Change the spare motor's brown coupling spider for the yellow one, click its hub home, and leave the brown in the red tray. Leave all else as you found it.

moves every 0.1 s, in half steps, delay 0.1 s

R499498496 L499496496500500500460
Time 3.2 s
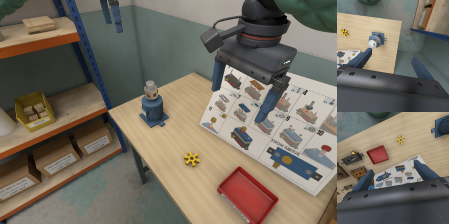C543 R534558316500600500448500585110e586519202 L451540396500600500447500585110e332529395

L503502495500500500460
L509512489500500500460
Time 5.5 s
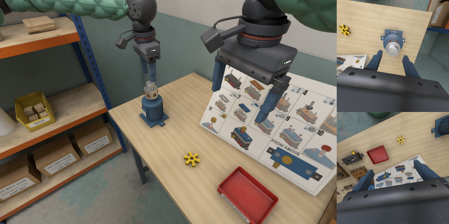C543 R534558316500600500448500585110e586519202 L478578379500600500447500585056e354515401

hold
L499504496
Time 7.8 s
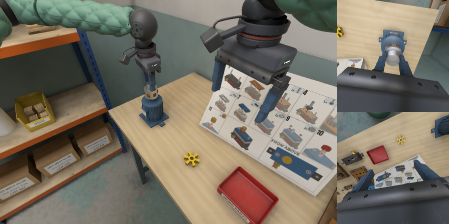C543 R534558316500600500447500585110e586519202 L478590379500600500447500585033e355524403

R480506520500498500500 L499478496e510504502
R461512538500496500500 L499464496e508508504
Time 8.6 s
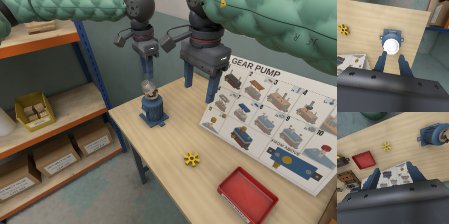C543 R513567340500600500442500582073e575523233 L476576382500600500448500585017e350526402

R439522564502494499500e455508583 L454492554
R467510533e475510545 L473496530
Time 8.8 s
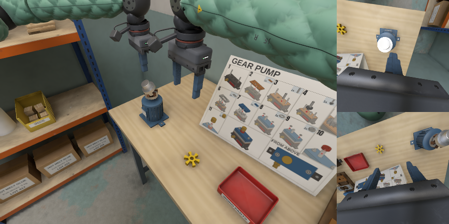C543 R506571348500600499441501580073e570523242 L471575389500600500448500585000e344530401

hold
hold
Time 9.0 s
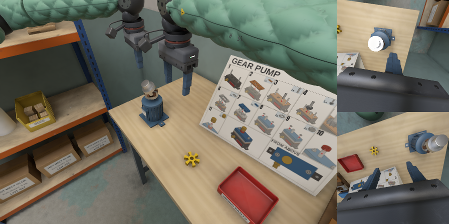C543 R503572351500600499440501580073e570523243 L469575391500600500448501585000e344530400

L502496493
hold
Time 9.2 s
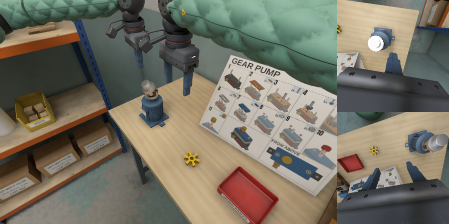C543 R504571350500600500440500580073e570523243 L470574391500600500448500585000e344530400

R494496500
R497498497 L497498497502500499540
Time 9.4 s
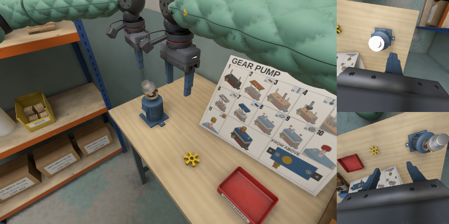C543 R504572350500600500440500580073e570523243 L469575391500600500448500585000e343531400

R500498497 L501498492503500495540
R502496496 L503498482505500490540
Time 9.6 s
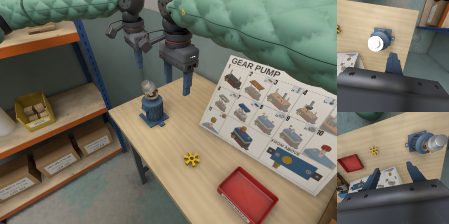C543 R503572351500600500440500580073e570523243 L469575391501600501448500585000e343531400

L502500472510500484540
L503502463515500477524
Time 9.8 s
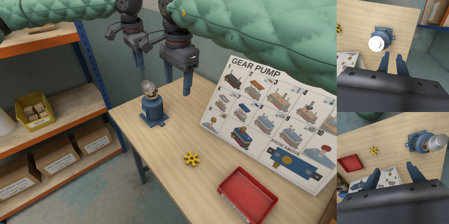C543 R504572350500600500440500580073e570523243 L469575389505600503448500585042e341533399

L504504455519500470500
L505504454521500469500
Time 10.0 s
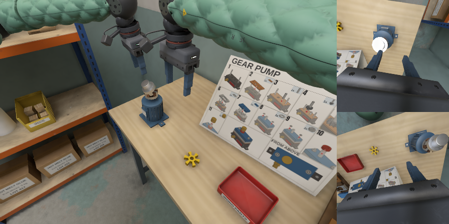C543 R504571350500600500440500580073e570523243 L470576385514598510447499585056e337536398

L504504455519500470500
R500498497 L503502461515500474500
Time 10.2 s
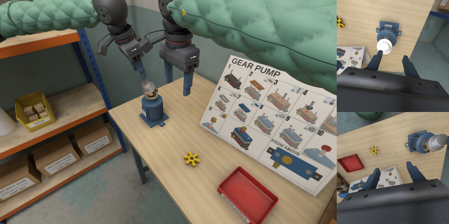C543 R503571350500600500440500580073e570523243 L470577381523596516447499585056e335537397

L504500471510500481500
L503498479507500486500
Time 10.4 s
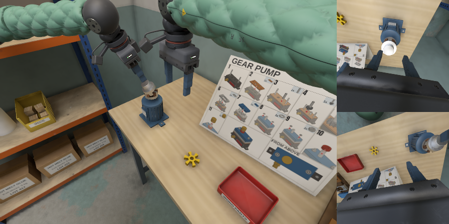C543 R504571350500600500440500580073e570523243 L471577377532592522447499585056e332540396

hold
hold
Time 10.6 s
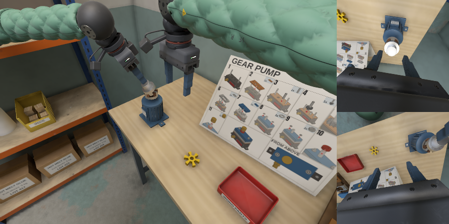C543 R504572350500600500440500580073e570523243 L471577375538589524447499585056e330541395

L499498498
L502504499
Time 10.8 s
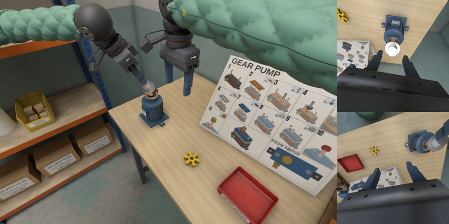C543 R504572350500600500440500580073e570523243 L471577375538589524447499585056e330541395

L506512500
L513526502501500502500
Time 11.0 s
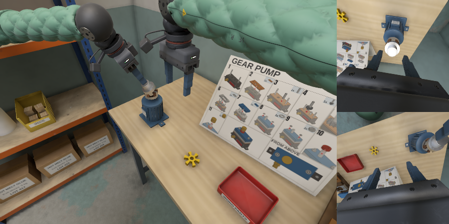C543 R504572350500600500440500580073e570523243 L472578375538589524447499585056e331541395

L518536506
L515534506
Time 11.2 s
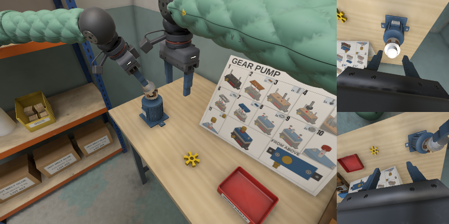C543 R504571350500600500440500580073e570523243 L473582376537590525447499585056e333540396

L511526504
L506514500
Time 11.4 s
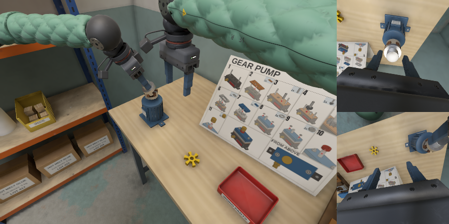C543 R504572350500600500440500580073e570523243 L475585377537590525447498585056e333540396

L503506500
L502500499
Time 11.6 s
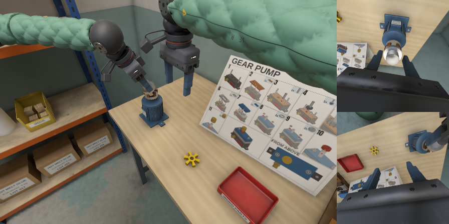C543 R504572350500600500440500580073e570523243 L475588377537590525447498585056e334540397

hold
hold
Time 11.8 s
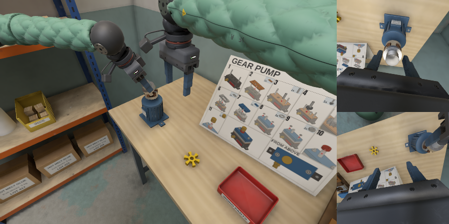C543 R504571350500600500440500580073e570523243 L476588377537590525447498585056e334540397

L500496497500500500460
L500496497500500500460
L497496497500500500460
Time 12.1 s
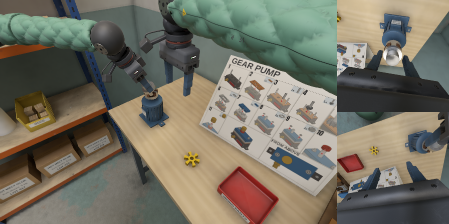C543 R504572350500600500440500580073e570523243 L476588377537590525447498585056e334540397

L497498497500500500465
hold
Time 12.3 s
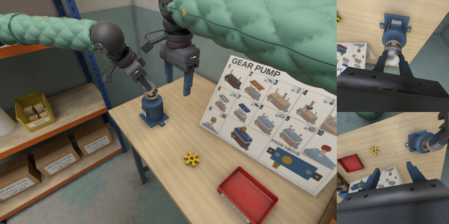C543 R504572350500600500440500580073e570523243 L476588377537590525447499585033e334540397

hold
hold
hold
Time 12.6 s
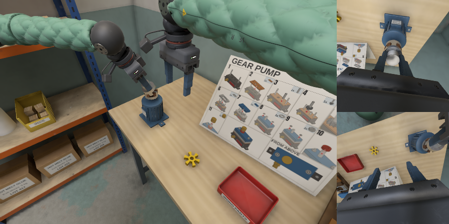C543 R504572350500600500440500580073e570523243 L476588377537590524447499585033e334540397

hold
L497488497
L496476495
L496464495500500503500
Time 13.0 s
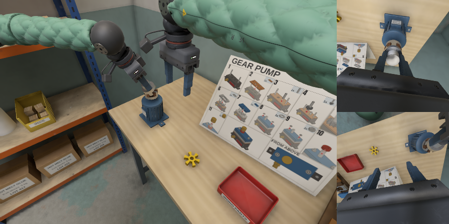C543 R504572350500600500440500580073e570523243 L476587377537590524447499585033e334540397

R497496497 L495458497498500504500
R494500502 L491448502495500510500
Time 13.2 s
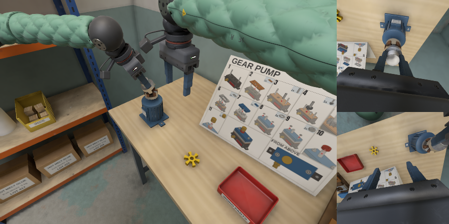C543 R503572350500600500440500580073e570523243 L475583377536590524447498585033e334539397

R486504512 L483446514492500515500
R474508528500498500500 L471462540489500518500
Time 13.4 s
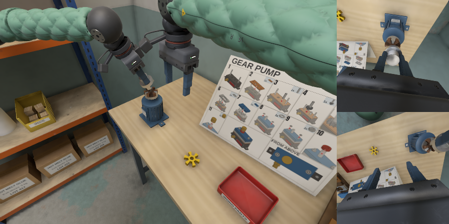C543 R503572351500600500440500580073e569524245 L474578378532592522447498585033e335538397

R462512542500496500500 L459482563489500517500
R447518555500496500500 L447492579489500517500
